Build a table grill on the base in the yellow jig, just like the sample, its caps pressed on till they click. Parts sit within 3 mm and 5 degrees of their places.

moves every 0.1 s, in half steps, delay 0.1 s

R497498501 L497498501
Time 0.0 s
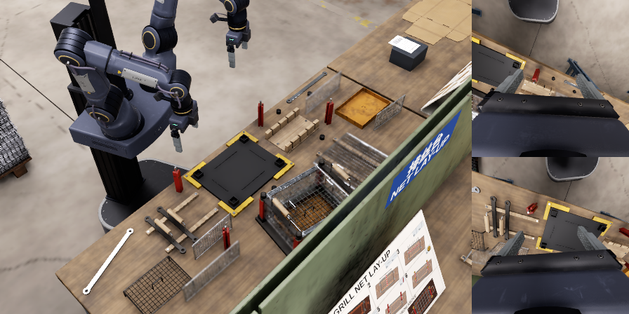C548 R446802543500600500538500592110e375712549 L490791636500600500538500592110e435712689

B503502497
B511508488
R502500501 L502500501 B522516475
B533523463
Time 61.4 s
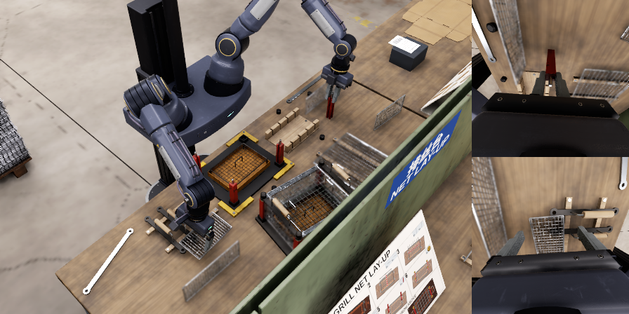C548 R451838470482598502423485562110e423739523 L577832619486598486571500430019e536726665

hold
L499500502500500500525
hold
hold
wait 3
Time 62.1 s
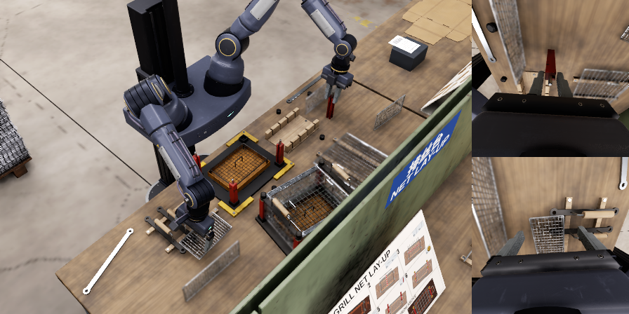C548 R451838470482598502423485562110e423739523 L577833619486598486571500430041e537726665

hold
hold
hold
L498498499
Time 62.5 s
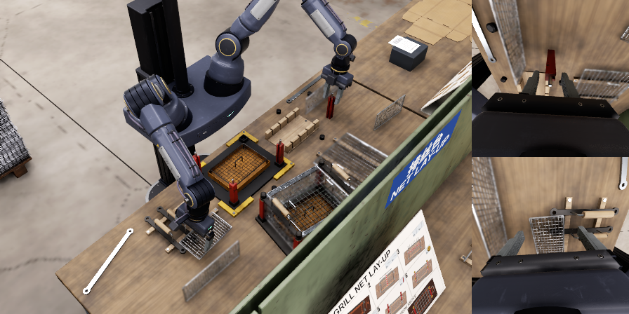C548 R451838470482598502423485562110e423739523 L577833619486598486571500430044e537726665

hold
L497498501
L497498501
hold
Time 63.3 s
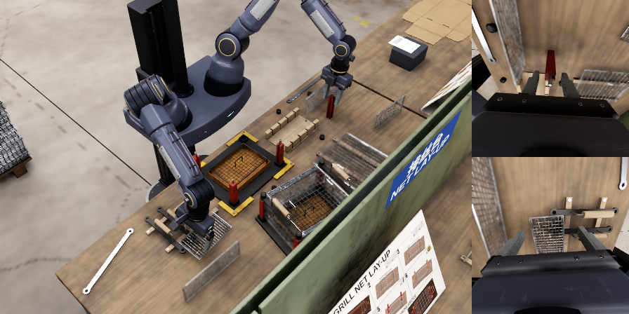C548 R451838470482598502423485562110e423739523 L578834619489599489572500430044e536726664

L503534508518498483500
L504528506515498485500
L502518505511500489500
L500508504
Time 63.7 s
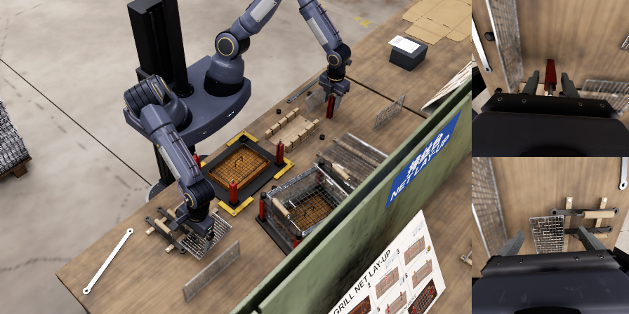C548 R451838470482598502423485562110e423739523 L578840620499600499572500431044e537726658

hold
hold
L497498501500500500460
L497498501501500498460
L499498502501500498460
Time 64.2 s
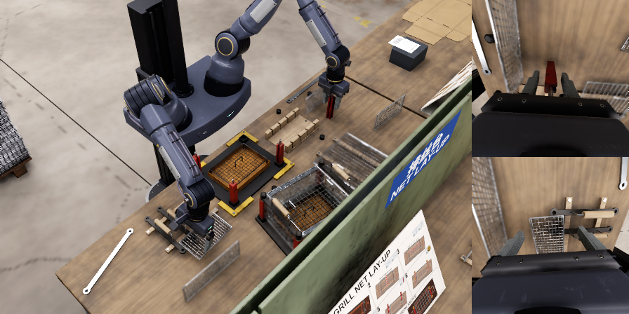C548 R451838470482598502423485562110e423739523 L578840621500600500572500431044e537726657

hold
L499500502500500500460
L499500502
hold
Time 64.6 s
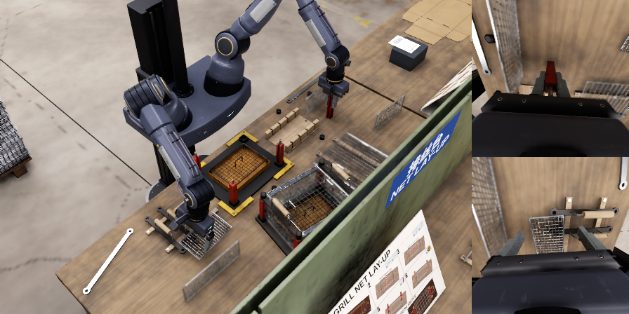C548 R451838470482598502423485562110e423739523 L578840621501600500572500431020e536726657

hold
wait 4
L497484501
L494468500
L477446493
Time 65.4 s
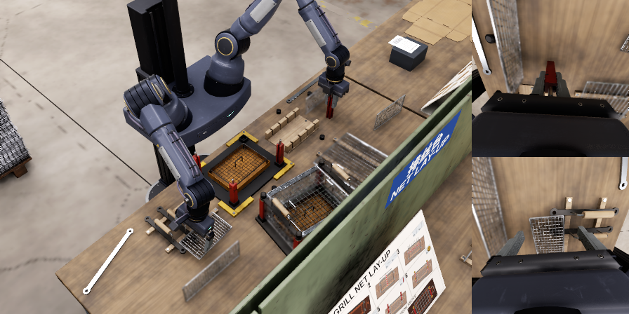C548 R451838470482598502423485562110e423739523 L578838621500600501572500431020e535724658

L458434487
L434440477
L413458469499500502500
L400476465
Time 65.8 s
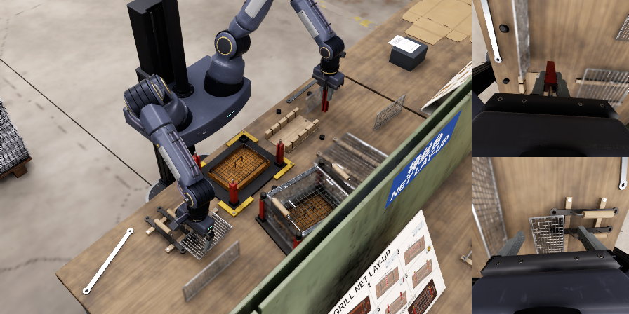C548 R451838470482598502423485562110e423739523 L567826617501600500572500431020e525718662

L396486464
L392490462
L390490461
L396490464
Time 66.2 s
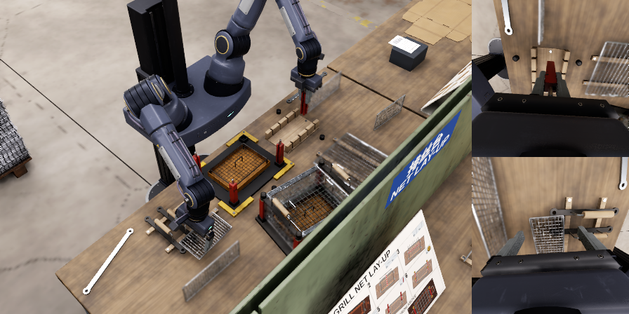C548 R451838470482598502423485562110e423739523 L545823608501600500572500431020e518714663

L396490464
L392490462
L392492462
L394492463
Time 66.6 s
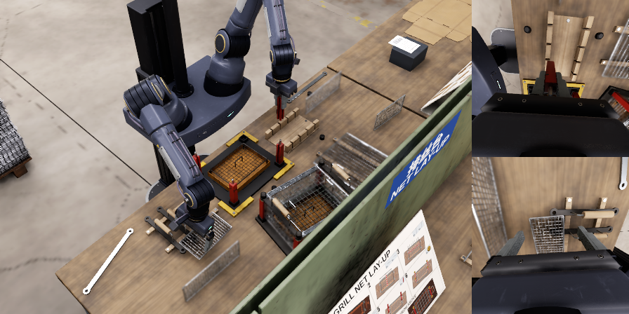C548 R451838470482598502423485562110e423739523 L525822601501600500572500431020e515713661

L394492463
L400504465499502502500
L413518471
L437534479
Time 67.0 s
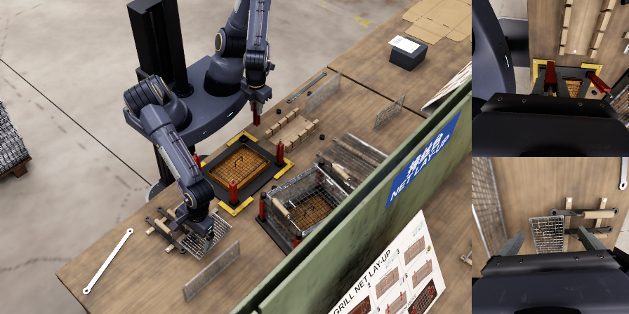C548 R451838469482598502423485562110e423739523 L500822592500600500572500430020e512713648

L462542487
L483536495
L493522501
L498508504
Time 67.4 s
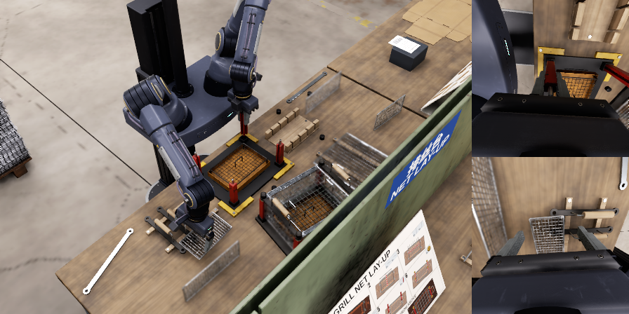C548 R451838469482598502423485562110e423739523 L493830589500600500571500430020e511714639

L501500503
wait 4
L501500503
hold
hold
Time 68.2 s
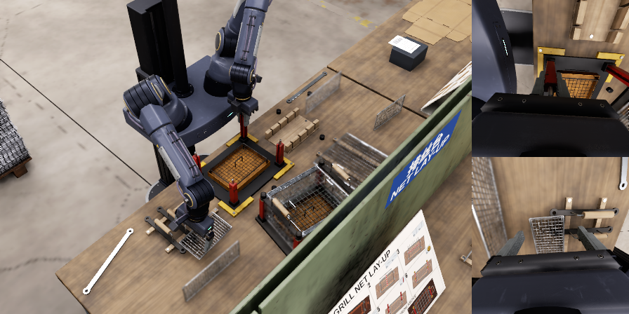C548 R451838469482598502423485562110e423739523 L493831589500600500571500430020e511714639

L500498504
hold
L501498503
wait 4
L499500502
L497502501
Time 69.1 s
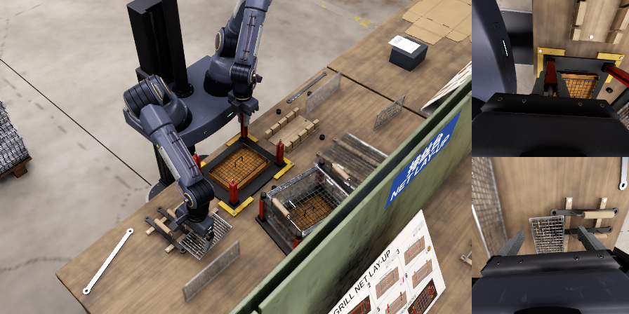C548 R451838469482598502423485562110e423739523 L493831589500600500571500430020e511714639

L497506501
L500510500
L499512502
L499512502
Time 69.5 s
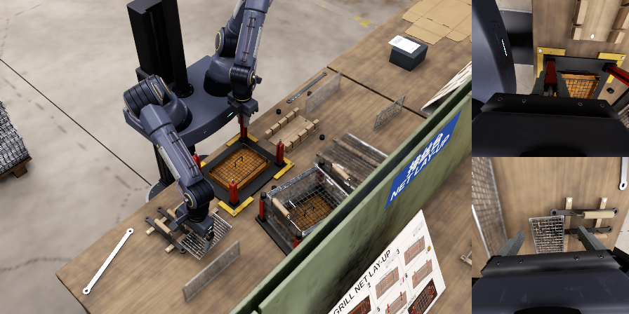C548 R451838469482598502423485562110e423739523 L493832588500600500571500430020e511715637

L498510504
L501510503501498498500
hold
hold
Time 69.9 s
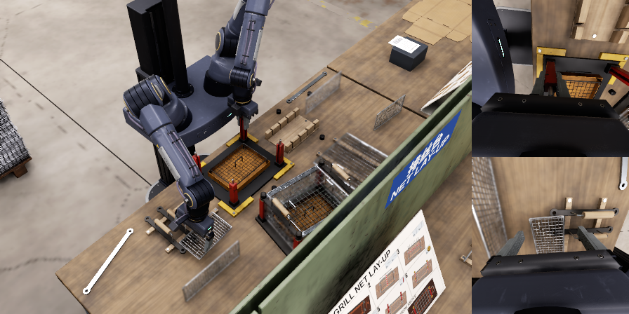C548 R451838469482598502423485562110e423739523 L492835588500600500572500431020e511716635

hold
R501506503 L500502504
R499516502502500501500 L500508504
R497532501 L501510503
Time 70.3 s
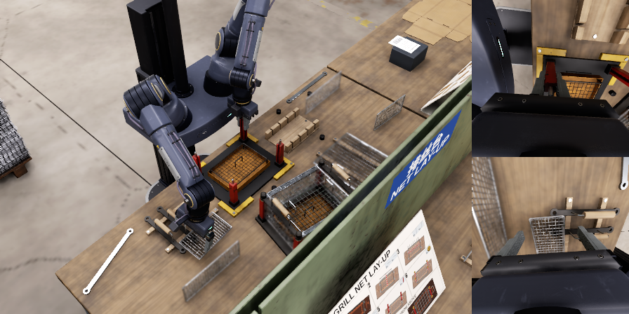C548 R451840469482598502423484562110e423740522 L492836588500600500572500431020e511716634

R497544501503500499500 L501510503
R498548504
R501544503
R501530503
